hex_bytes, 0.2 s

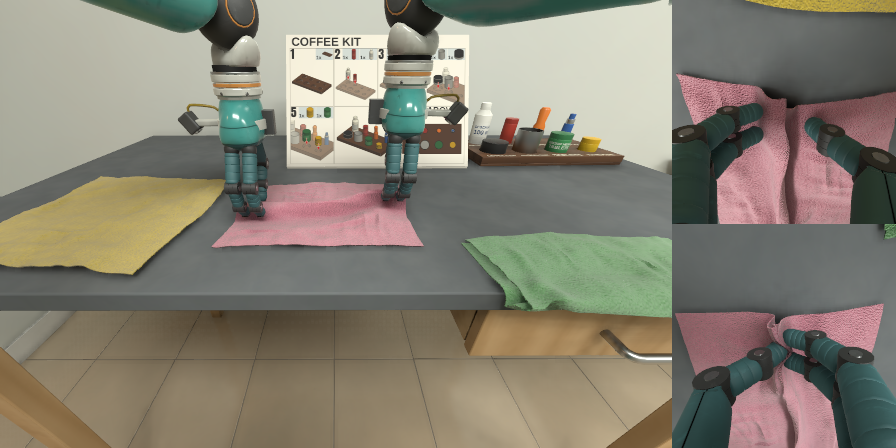R 90 174 383, 0 100 -2, -2 -2 -100, 0, tips 0 -6 143, 12 6 145, -12 6 145. L -126 186 375, 0 100 -1, 2 1 100, 36, tips 0 27 146, 12 -26 146, -12 -26 146. Base. Head 0 32. Camera 1062, 0 52 85, 100 0 0

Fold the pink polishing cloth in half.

800800800800800800FFF8008008008008008008008008008007FF7E4800800800C358007C77F88008337FF80082C800800800800800800
